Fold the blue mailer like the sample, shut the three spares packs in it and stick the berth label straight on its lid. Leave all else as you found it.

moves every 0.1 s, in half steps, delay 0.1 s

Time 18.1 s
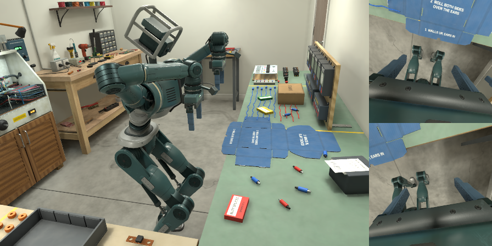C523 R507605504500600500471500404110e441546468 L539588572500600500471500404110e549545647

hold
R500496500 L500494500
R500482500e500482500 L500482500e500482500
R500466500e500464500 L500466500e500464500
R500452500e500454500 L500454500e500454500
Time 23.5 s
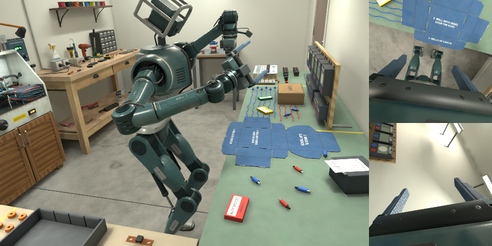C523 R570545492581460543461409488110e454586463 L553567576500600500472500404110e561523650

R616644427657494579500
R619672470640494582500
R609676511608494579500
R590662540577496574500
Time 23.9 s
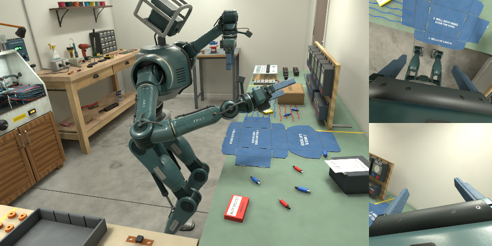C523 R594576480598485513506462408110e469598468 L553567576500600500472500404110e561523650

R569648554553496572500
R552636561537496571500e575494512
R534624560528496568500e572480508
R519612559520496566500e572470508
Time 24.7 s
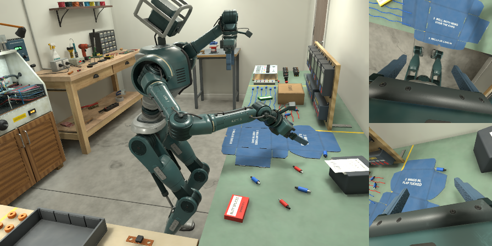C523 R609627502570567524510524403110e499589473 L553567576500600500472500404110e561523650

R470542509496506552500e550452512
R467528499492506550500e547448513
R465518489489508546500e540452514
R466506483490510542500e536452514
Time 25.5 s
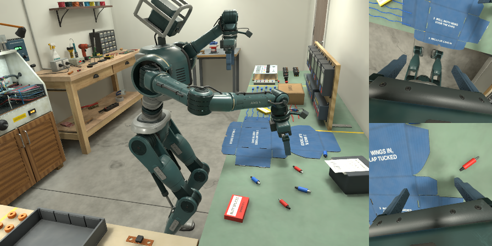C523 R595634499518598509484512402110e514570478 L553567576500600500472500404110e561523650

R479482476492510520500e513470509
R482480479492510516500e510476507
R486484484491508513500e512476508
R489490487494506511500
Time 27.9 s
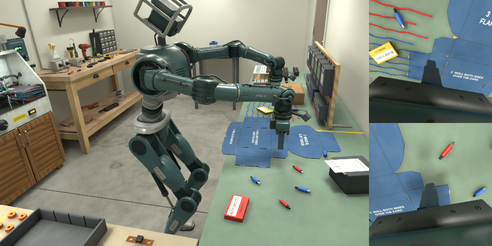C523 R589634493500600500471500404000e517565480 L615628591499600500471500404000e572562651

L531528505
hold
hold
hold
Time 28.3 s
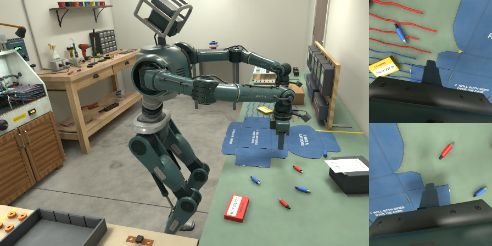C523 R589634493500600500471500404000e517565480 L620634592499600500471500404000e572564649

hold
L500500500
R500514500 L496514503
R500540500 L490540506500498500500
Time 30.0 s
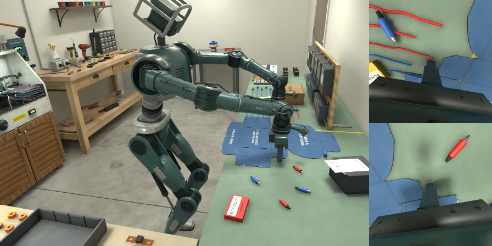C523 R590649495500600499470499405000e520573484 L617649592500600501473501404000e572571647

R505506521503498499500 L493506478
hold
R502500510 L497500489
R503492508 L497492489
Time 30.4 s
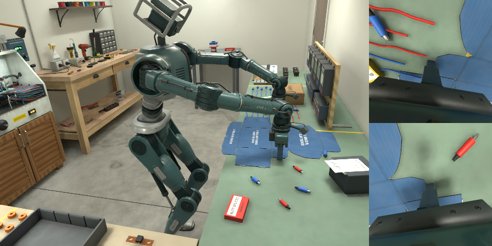C523 R591649497500600499471499404000e520573485 L616649590500600501473501404000e572571646

R503482508 L497482489
R503472511 L495472488
R503470515 L494470486
R505472516 L495472484497502501500
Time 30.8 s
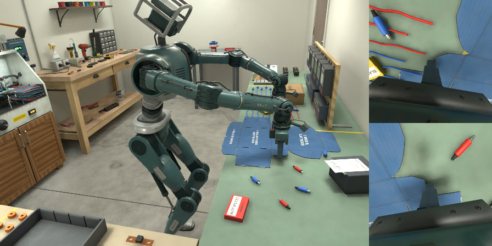C523 R591644497500600499471499404000e520571484 L616645589500600501473501404000e572569646

R505478516 L495478484
R502492513 L495490488
R499510502 L498510499
R496530487 L503530515
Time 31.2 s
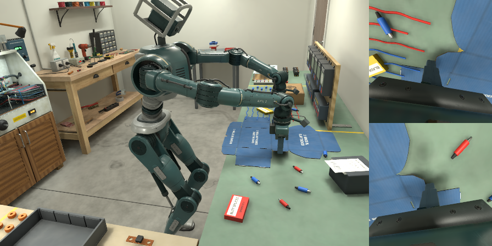C523 R591642498500600499471499404000e520570484 L616643589500600501472501404000e572568646

R495536484e495512497 L504536518
R497528492 L503528508
R500514504 L498514495
R502506513 L496506487
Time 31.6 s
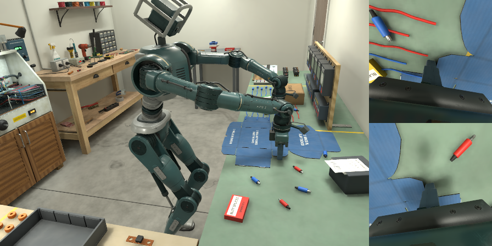C523 R591648496500600500471500404000e520572484 L616649590500600500472500404000e572571647

R504496513 L498494487
R504482513503500499500 L496482487497500501500
R506472519510500498500 L494472481490500502500
R508466524518500496500 L491466475482502504500
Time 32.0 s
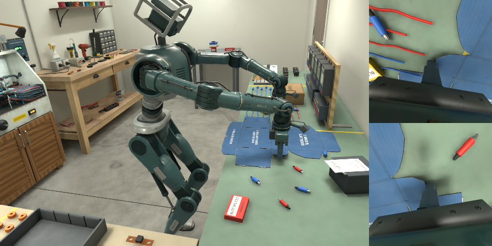C523 R591645498500600502471502404000e520571484 L616646589499600498473498404000e572570647

R510466532524500492500 L489466465474502507500
R512468542531500489500 L486470457469502508500
R514474550532500490500 L484476449468500510500
R517482558531498493500 L481482441470502509500
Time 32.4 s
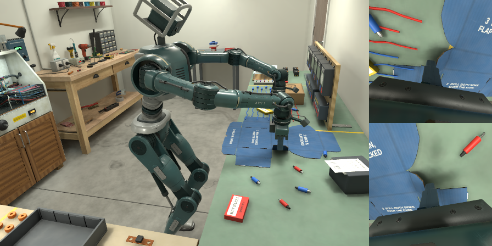C523 R593638505507598521472522407000e517571481 L614639581494598479473478406000e572570651

R517482549523500494500e501504503 L488480449478500507500
R514480548514500494500e504498505 L487480455485500503500
R513490545508500497500e508498511 L487492455492500503500
R514506548502500501500e520500522 L485506451
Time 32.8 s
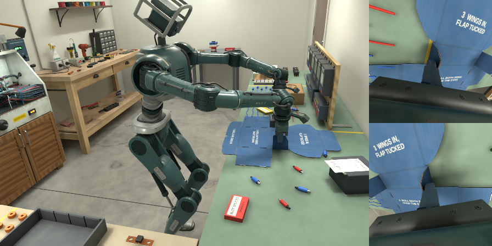C523 R596635515510594532473533410000e519572483 L611636571491594468474467409000e572571649

R515518546495502502500 L486518452505500498500
R513526540490500502500 L488526458511500497500
R509530534490500502500 L491530466511500497500
R507536526492500503500 L492534476508500497500
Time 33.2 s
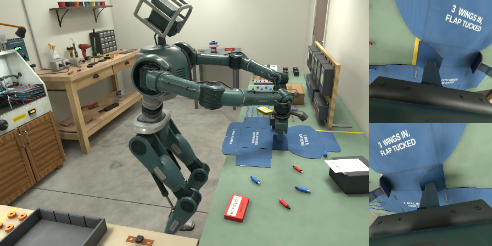C523 R599640524508596527472528408000e524573489 L608641562492596473473472408000e571573638

R504532518 L495534484
R503526511 L498526490
R502516505 L500516496
R501508503 L501508498
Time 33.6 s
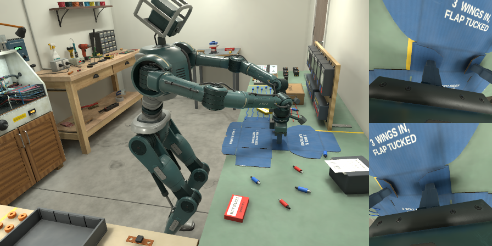C523 R600646526508597525472526408000e526576492 L607646560493597475473474407000e570576634

R499494497 L501494503
R498476490 L502476510
R495452488497500501500 L501452512503500499500
R492430494492500503500 L497432510508500497500
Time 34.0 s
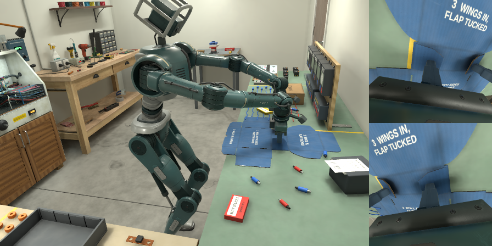C523 R599641525508597524472526407000e525573490 L608642561493597476473475407000e571573637

R473422491487500504500e489446478 L484422519513500498500
R448424478484500505500e471440460 L466424543515500497500
R420446463484500505500 L450444571515500497500
R400476455487500504500 L440476590513500496500e499456594
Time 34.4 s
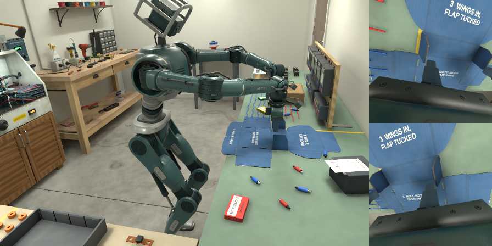C523 R589626521505599514471515405000e519562483 L601626570496599485472485405000e572562646

R390504452489500503500 L433504598513500498500e492470597
R387520457489500503500 L428518596510500498500e488482588
R387528466491500504500 L424530591510500498500
R386534472491500504500 L422536586510500498500
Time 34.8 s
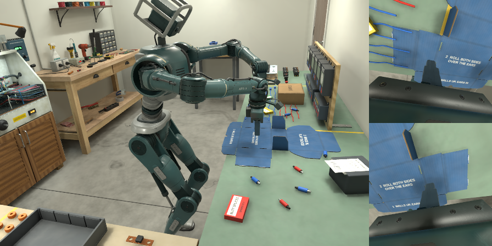C523 R565628513503600506471507405000e503561469 L587629590499600493472493404000e570557665

R387540475491500504500 L419542582509500500500
R388544478492500503500 L421546578509500500500
R410552483494500503500 L436554563509500500500
R444564491e472514490 L460564538
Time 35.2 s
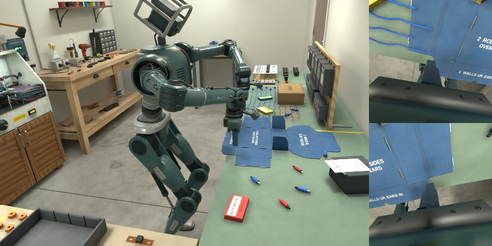C523 R543638508501600500471500404000e487564463 L571639606500600499472499404000e566560678

R475566496 L483566516e502524501
R494554499e504506500 L495556506e504520493
R500534500e507518504 L500534500
R500516500e502512501 L500516500
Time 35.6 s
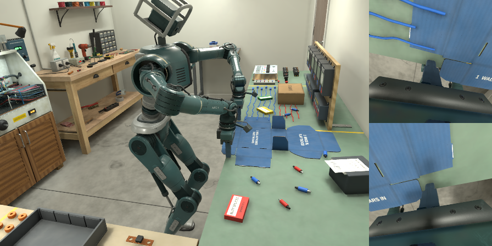C523 R540649508500600500471500404000e487567463 L569649608500600500472500404000e566564678

hold
hold
hold
R503506511 L498506481
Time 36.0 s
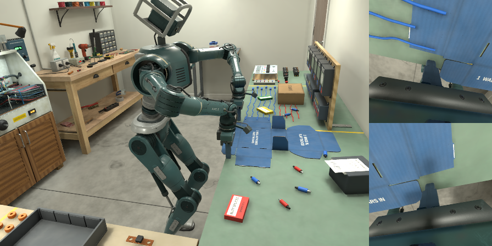C523 R540649508500600500471500404000e487567463 L569649608500600500472500404000e566565678

R507506522500498500500 L495506466
R509506527 L494506463
R509506522 L495506475
R507506517 L498506483497502501500
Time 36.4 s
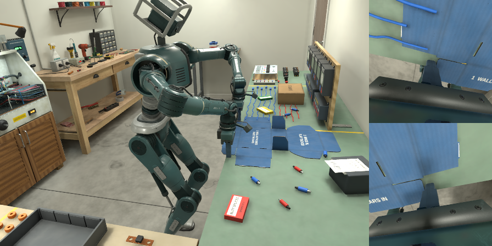C523 R540649510500600499472499404000e490568464 L568649604500600501473501404000e568565673

R505504512 L498504487
R504498509 L498496490
R503488508 L498488490
R504478509 L498476487
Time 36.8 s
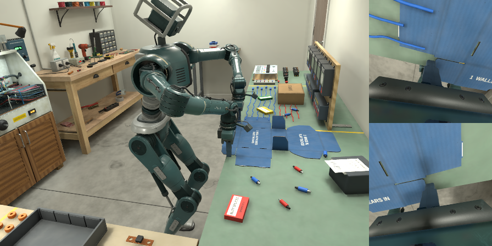C523 R541648511499600499472499404000e490567464 L568649603500600501472501404000e568565673

R503470511 L496470487
R503470515 L497470485
R505474516 L497474485
hold
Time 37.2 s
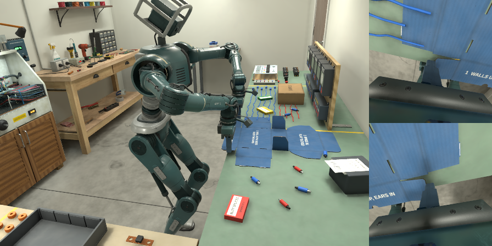C523 R541643512500600499471499404000e490566464 L568643602500600501472501404000e568562672

R502500505 L498498495
R497520492 L503520508
R494534481 L506534519
R497532485 L504532513
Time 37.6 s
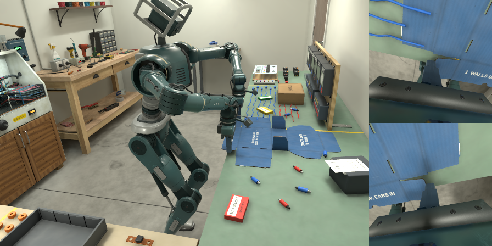C523 R541646511500600499472499404000e489567463 L568646604500600500472500404000e567564674

R501520498 L501520503
R503510511 L496510491
R504502513 L496502487
R502490513503500499500 L498490487497500501500
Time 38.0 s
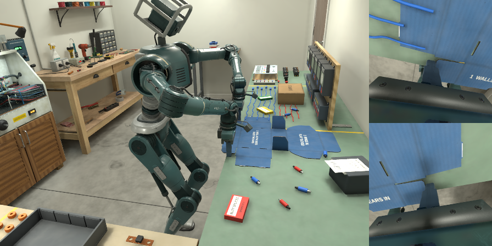C523 R541649511500600499472499404000e490568464 L568649603500600500472500404000e568566673

R504478513505500498500 L497476485495500502500e501486498
R505468521513500496500 L495468479487500504500e497484510
R509464527522498493500e481484493 L492464471478500504500
R510466537529498492500e479492493 L490466463469500507500
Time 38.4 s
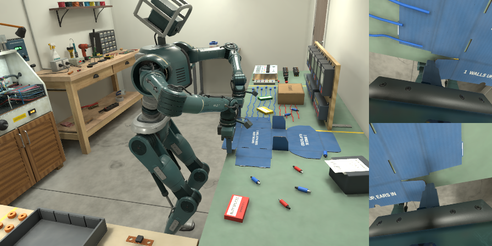C523 R542643513502600507471507405000e487566463 L567643601498600493473493404000e567563676

R512470547531498492500e482500495 L486468452466502509500
R514478555531498492500e490504497 L486478445469502508500
R516482551526500493500e500504500 L486482448476500508500
R514480548519500494500e508500502 L485480451481500506500
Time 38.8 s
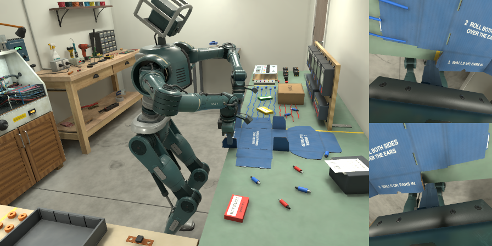C523 R545637523508596527473528408000e485566462 L565638591492596473473472408000e565564679

R510486546513500496500 L485486456487500504500
R515498546505500498500 L487498455495500502500
R515510549500500500500 L488512453503500499500
R513522545493500501500 L489524456508500497500
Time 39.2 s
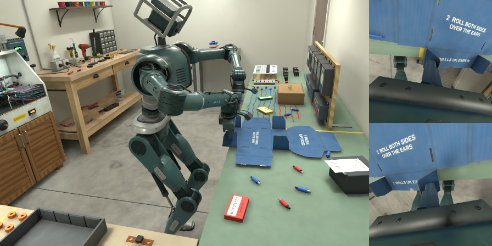C523 R548637533510594531473533409000e492567464 L562637581491594469473467409000e568566672

R509530539489500503500 L488530462511500497500
R508534529491500504500 L492532471509500496500
R507534522495500502500 L495534479505500498500
R504528513 L498528487
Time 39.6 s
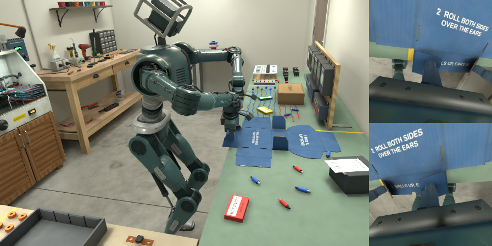C523 R549643540507596525472526408000e502570469 L560644574493596475473474408000e571568661

R503520508 L497522492
R501512503
R500502500
R498486495 L502486505
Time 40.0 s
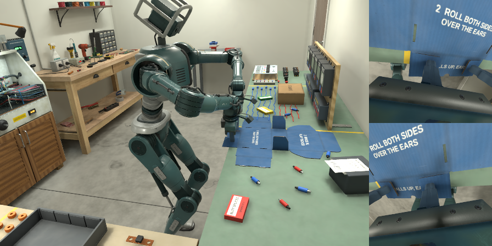C523 R550646541508596525472526408000e503571470 L559646573492596475473474407000e571570659

R497466489498496499540 L503466511503500499540
R494440490495484497540e494464495 L501438503511500497540
R493420496489468494540e500450496 L500424487516500495540
R492420494484450492540 L531442462522500493540
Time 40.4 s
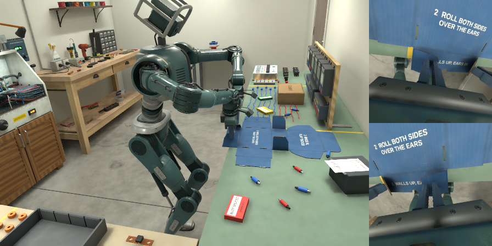C523 R549634539507597522484523404020e501564469 L560635574495598481472480406017e571563657

R492436489480440490540 L568478443524500492540
R496458487479434489540 L590516434523500494540
R497478485477432488540 L593544438519500494540e492520394
R497488485476432485540 L570568455511500497540
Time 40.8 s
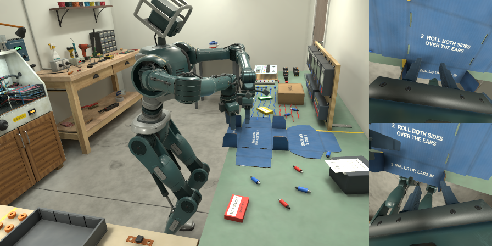C523 R547624537508599511531508405056e503558470 L576636561499600497472497404053e571562636

R496492482476434485540 L545580474506500497540
R496494482475434487540e501480503 L521574490503500499534
R498496483475434487536 L508556497
R498496486475432487500 L502532501
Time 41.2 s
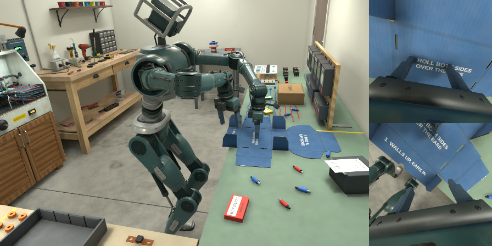C523 R546623533516599498572487432092e503555470 L582648557499600500472499404086e569570628

R499504484477434488500 L501526503501500498500
R500518482480444490500
R502532483486458493500
R504546488491476495500
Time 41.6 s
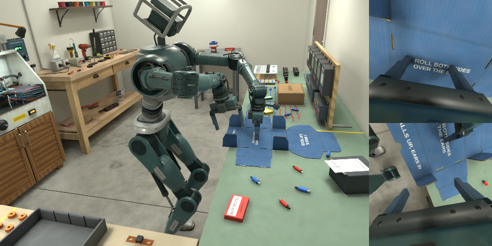C523 R546626529526596492591473469110e500556469 L582649556500600500472500404094e569570627

R506552497
R504536500
R503514499
hold
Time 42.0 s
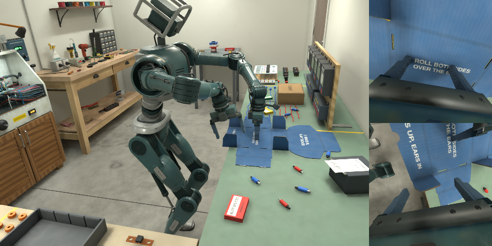C523 R546633529527596492592472473110e501560469 L582649556500600500472500404094e569570627

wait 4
R504502500
hold
hold
R503500499
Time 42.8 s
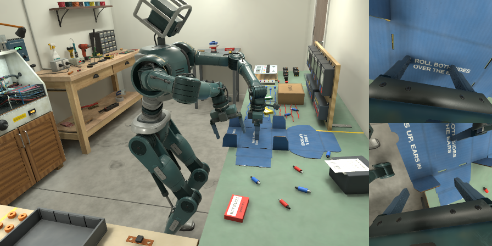C523 R546633529527596492592472473110e502560469 L582649556500600500472500404094e569570627

hold
R507508499
R518520500502502501500
R522516500
R524494497e508490506
R526474493e503480504
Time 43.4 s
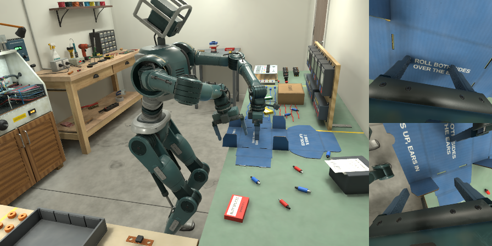C523 R550635529526596492592473472110e503560470 L582649556500600500472500404094e569570627

R532466490e501480503
R543468486498500499500e506480505
R551472484
R561478482
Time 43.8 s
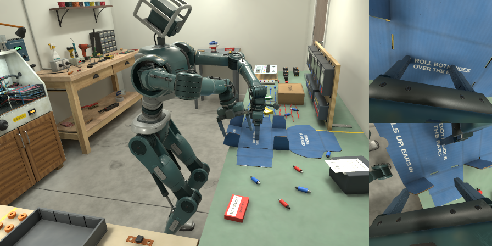C523 R556629527525596492592473472110e504556471 L582648556500600500472500404095e569570627

R566488480
R569500480
R569510480
R562520480
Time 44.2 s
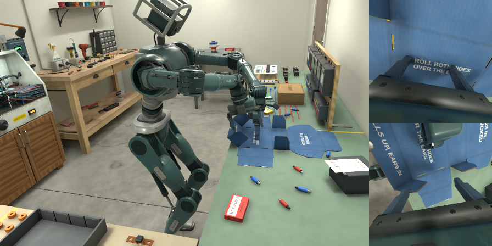C523 R568625524525597493592474472110e508555473 L582648556501600500473500404095e569570627

R552528482
R537528485
R523526490
R511522492
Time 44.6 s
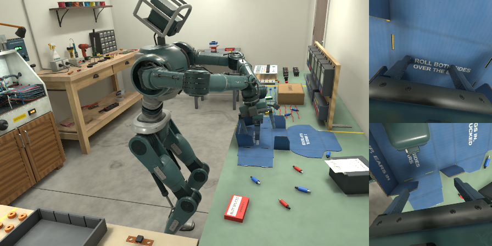C523 R577627521525596493592473472109e511557476 L582649556500600500473500404095e569570627

hold
R507502495501500507500
R519472490504500522500
R536458487509500534500
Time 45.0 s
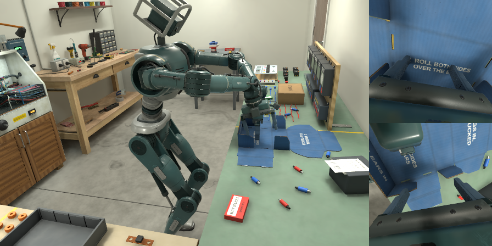C523 R579627520521598493593478471110e513556477 L582649556501600500473500404095e569570627

R540474487512500542500e551494549
R542498488513500545500e566506568
R541510490511500540500e567520575
R539526491508500531500
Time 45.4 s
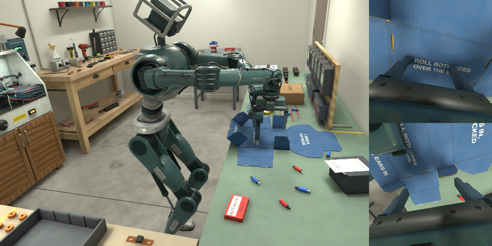C523 R587621517491600503595509471110e526557490 L582649556500600500473500404095e569570627

R535538489507500526500
R528548490505500521500
R520560492503502511500
R507562495
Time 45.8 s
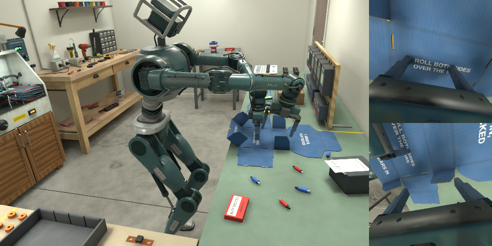C523 R593629516473596508592528473110e535567506 L582649556500600500473500404095e569570627

R491542500
R482516504
R476498508
R473484509
